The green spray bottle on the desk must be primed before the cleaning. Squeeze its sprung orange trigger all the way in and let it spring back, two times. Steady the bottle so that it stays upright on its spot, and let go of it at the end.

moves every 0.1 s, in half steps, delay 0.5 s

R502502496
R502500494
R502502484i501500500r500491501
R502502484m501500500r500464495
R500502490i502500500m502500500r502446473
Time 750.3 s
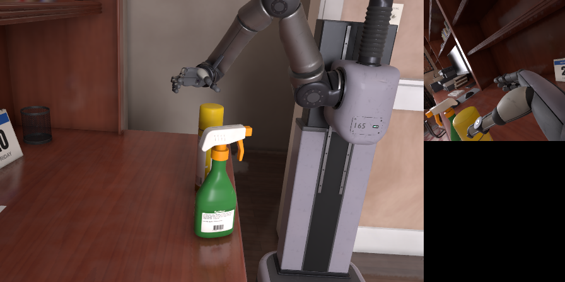C520 R494549480529521407407482467081t513490603i518589604m503590605r489590602e540497488

R500502496r502457456
Rr502480460
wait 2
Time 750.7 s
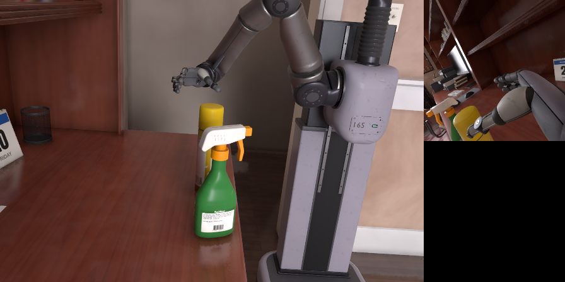C520 R495549480529521407407482467081t513490603i518589604m503590605r489584603e541497488

R500502504500498500500r500500498
R496506504504492500500
R490510502508484498500
R484518490514474498500e468506532
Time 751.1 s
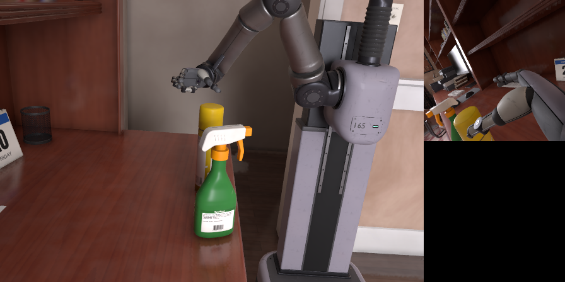C520 R494549479529521407407482467081t513489603i520589604m505590605r491534558e541497487

R482524480518464500500e466506536
R482526474520460504500
R482526470520458506500
R482524468518458510500
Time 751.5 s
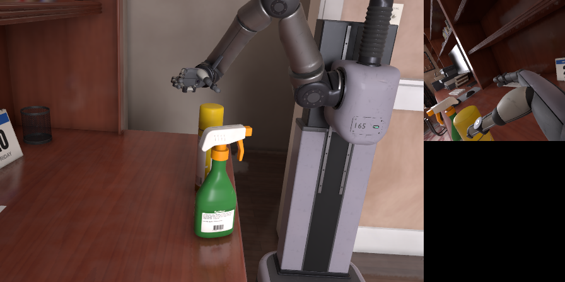C520 R494549480533522408409483463081t513489603i520589604m505590605r491534556e539498488

R482524466516458514500
R484522466514460520500
R486518466514460522500
R488516466512462526500e480514508
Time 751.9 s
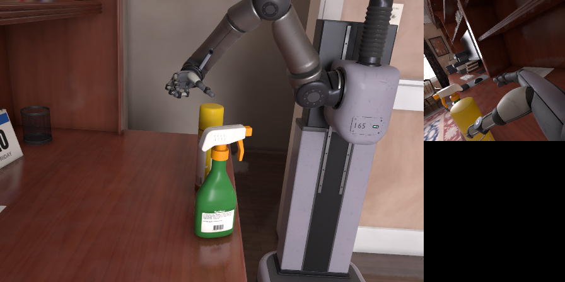C520 R491554477552532421419488442081t513489603i520589604m505590605r491534556e534500490

R490514468508462528500e482504522
R492510468504464530500e486500524
R494508468502464532500
R496506468500466534500
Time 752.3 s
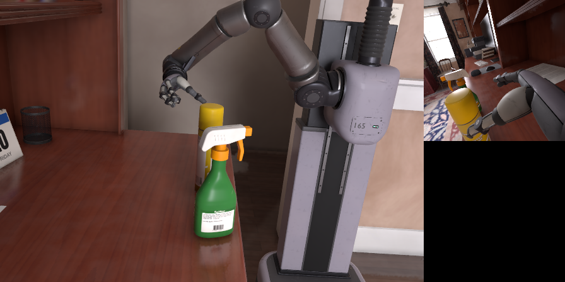C520 R489557473565543437435487425081t513489603i520589604m505590605r491534556e530504489

R496504468498468536500
R498502470496468536500
R500500470494468536500
R502500472492468534500
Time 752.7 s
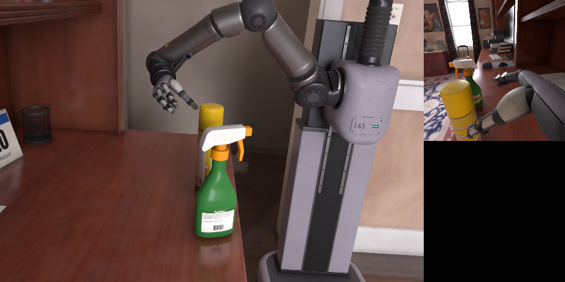C520 R487560469569556455457482412081t513489603i520589604m505590605r491534556e527506489

R504498472490470534500
R504498472488470534500
R506496472486470534500
R508496474486470534500
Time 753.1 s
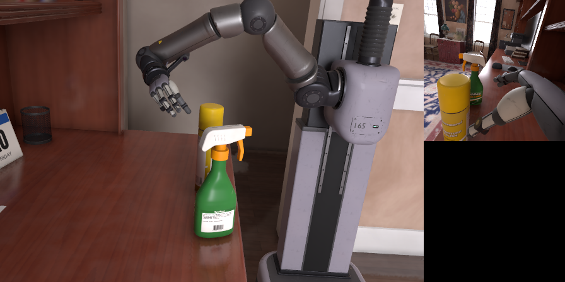C520 R486561464562572469482474405081t513489603i520589604m505590605r491534556e526508487

R510496474484470534500
R510494474484470534500
R512494474482470534500
R512492476482470532500
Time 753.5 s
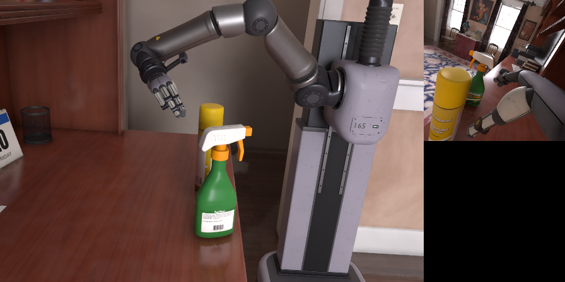C520 R486560460553581474503467406081t513489603i520589604m505590605r491534556e527509485

R514492476480470532500
R516492476478470530500
R518492476478470530500
R518492478478472530500e514474520
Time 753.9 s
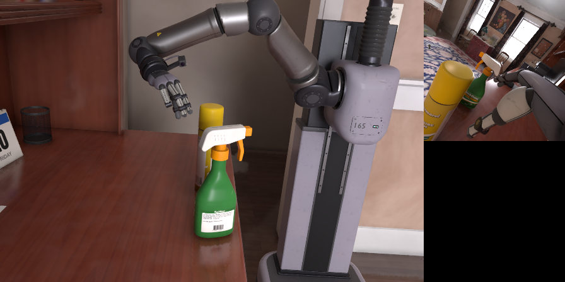C520 R487559455539589475530462413081t513489603i520589604m505590605r491534556e529508483

R518492478476472530500
R518492478474472528500
R520492478474472528500
R520492478474472528500
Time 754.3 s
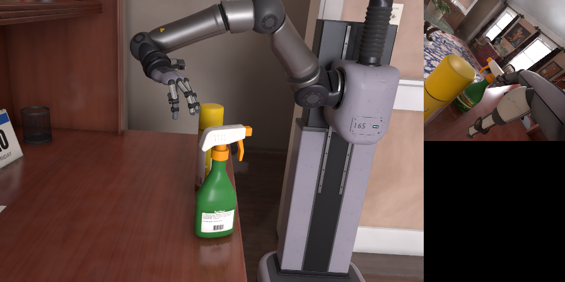C520 R489558451527591469552459425081t513489603i520589604m505590605r491534556e532506482

R522492480472472528500
R520492482472472526500
R520492482470474526500
R520494482470474526500
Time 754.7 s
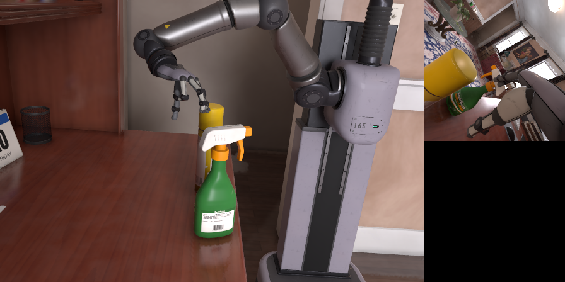C520 R491556448518590461569460439081t513489603i520589604m505590605r491534556e533504483

R520496482470474526500
R518496484468474526500
R518496484468474526500
R516496484468476524500
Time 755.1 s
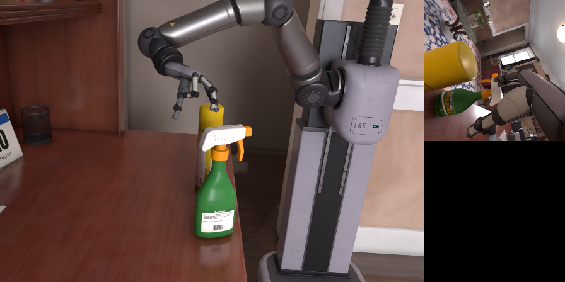C520 R495554444510584447585465461081t513489603i520589604m505590605r491534556e536502484

R516496484468476524500
R514496484468476524500e506486520
R514496486468476524500e506488518
R512498486472478522500e504488520
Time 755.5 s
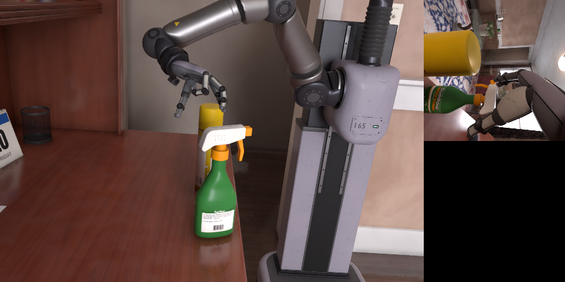C520 R497553442507575435594472478081t513489603i520589604m505590605r491534556e537501485

R510498488476480518500
R508500492482486514500
R506500494486490510500
R504502494492494506500
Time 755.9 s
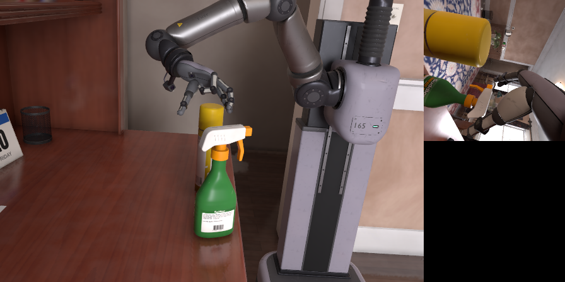C520 R500552439507563422599484497081t513489603i520589604m505590605r491534556e538499486

hold
hold
hold
hold
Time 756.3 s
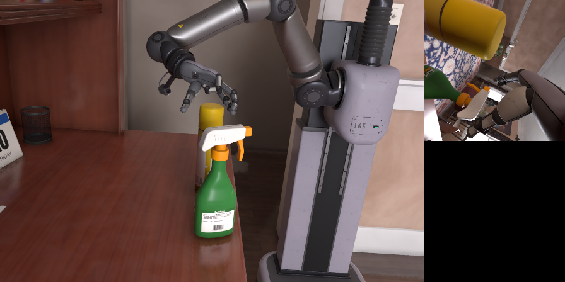C520 R501551438510552415600495509081t513489603i520589604m505590605r491534556e538499487

hold
hold
R502502494
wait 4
R508512484496494500500
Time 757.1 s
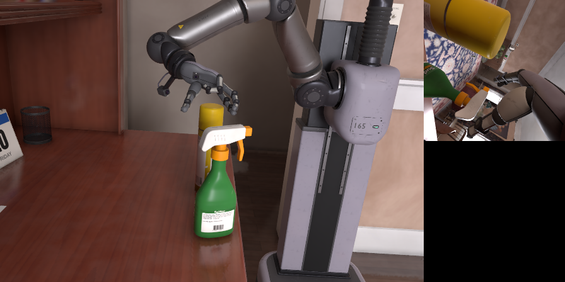C520 R502551437511550414599497511081t513489603i520589604m505590605r491534556e537499487

R514524472492490500500
R520538462486486500500
R522548460484482502500
R522556460482480502500
R520560464484480502500
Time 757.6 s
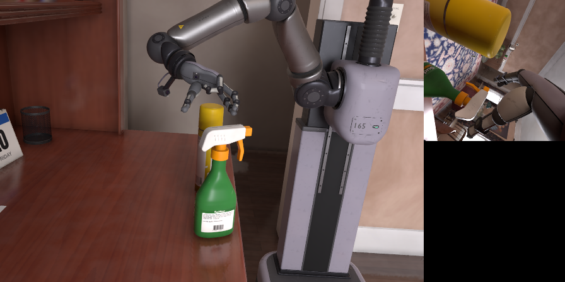C520 R502551437511550414599497511081t513489603i520589604m505590605r491534556e537500487

R518558470484482500500
R516552476488486500500
R514536476492492500500
R512520472
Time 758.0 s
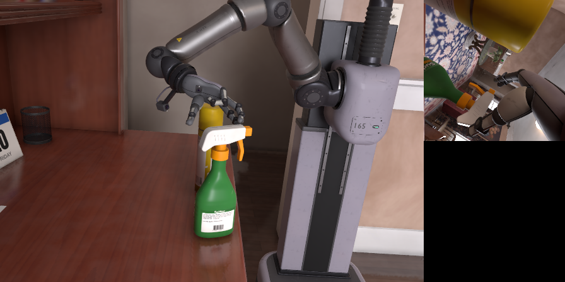C520 R505557431518543412598499520081t513489603i520589604m505590605r491534556e535503485

R512506470
R510502472
R508502476
R506502480
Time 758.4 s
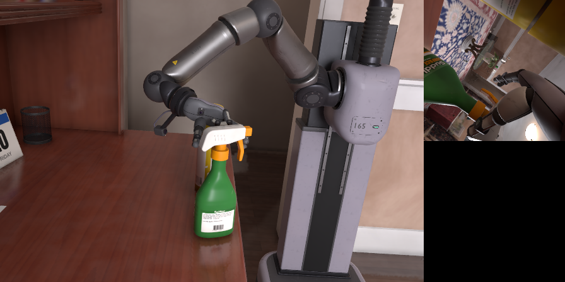C520 R508566426527535410596501530081t513489603i520589604m505590605r491534556e529509481

hold
hold
hold
hold
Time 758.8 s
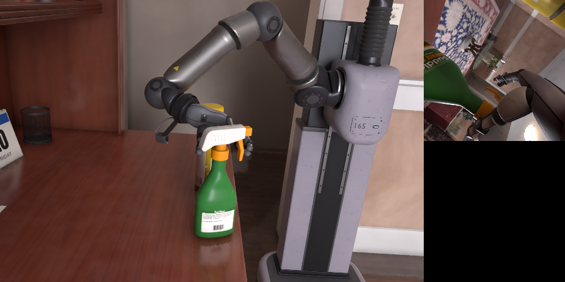C520 R510567422528534410595502530081t513489603i520589604m505590605r491534556e529511479

R502504492t500505501i500492501m500495500
R504502490500498502500
R502502490m500495500
R502502492t500506500i500495500m500495500
Rt500506500i500495500m500495500
Rt500506500i500495500m500495500
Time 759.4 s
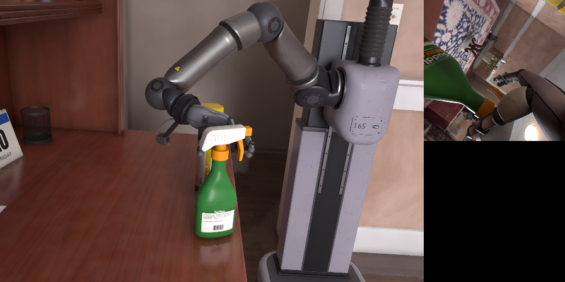C520 R511567420528534410595502530081t513489603i520589604m505590605r491534556e530511478

Rt500506500i500495500m500495500
Rt500506500i500495500m500495500
Rt500506500i500495500m500495500
Rt500501500i500501500m500495500
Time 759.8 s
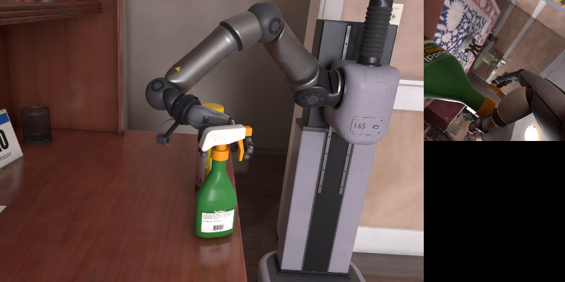C520 R511567420528534410595502531074t513495604i520580605m505583605r491534556e530512478

R498502496t500506500i500497500m500498500r500500499
R494504496500500502500t500518499i499492500m500493499r500500498
R492504494t501529497i499486499m500488498r500500497
R492504494t502530496i499484499m500485498
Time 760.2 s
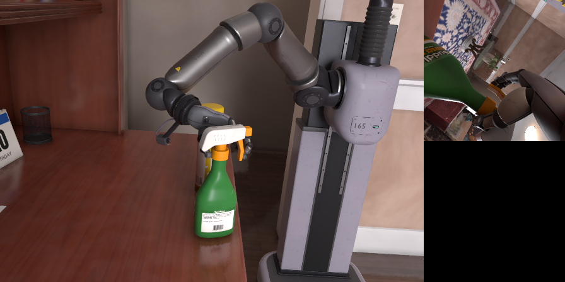C520 R511567419528534410595502531060t513503604i520574605m505577605r491534556e530512478

R494502494500500502500t503529494i499483498m500483497r500500498
R494500494t503527494i499485498m499481497r500500498
R492502494500500502500t503527493i499485498m499480496r500500498
R492502494500500502500r500500498
Rr500500498
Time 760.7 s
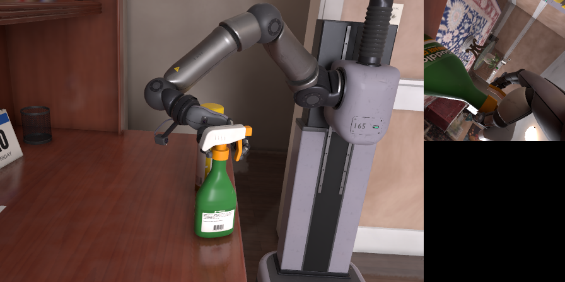C520 R510567419528534410595503531047t512512605i520568605m506574605r491534553e529512477

hold
Rm499483496r500501498
hold
hold
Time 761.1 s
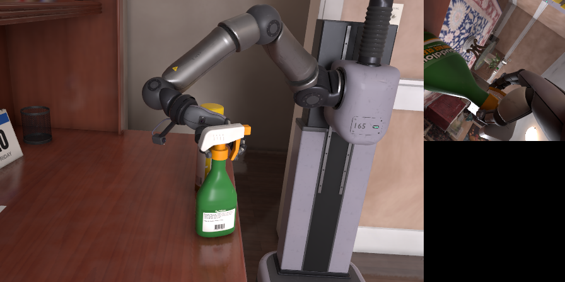C520 R509567419528534410595504531044t513512605i520566605m505571605r491534551e529513477

Rr500501498
hold
R500504494
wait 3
R506504498t501522495i499490498m500487497r500501500
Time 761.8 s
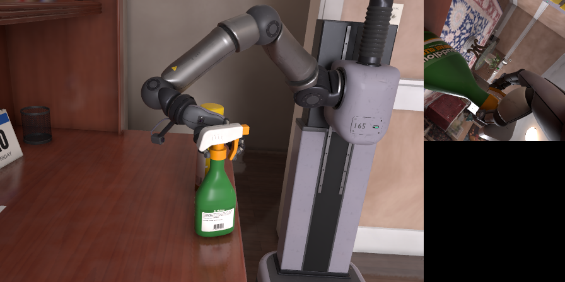C520 R508567419527534410595505531044t513512605i520566605m505571605r491535548e529513477

R512504500502500498500t500507499i500497499m500495499r500501500
R516502502t500499500i500501500m500501500r500499500
R514502500502500496500t501498500i500502500m500502500r500499500
R512502500t501500500i500501500m500502500
R508502498t501501500i499500500m500502500
Rt501493500i500508500m500511500r500499504
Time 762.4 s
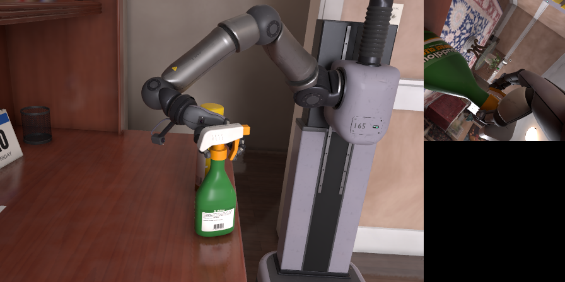C520 R509567419527535410595504531045t512511605i520566605m505571605r491536547e529513477

Rt501485498i499514499m501517499r500500505
Rt500483497i500518497m501513500r500500506
Rt499487497i500510499m501505500r500500502
Rt499492497i500503500r500499504
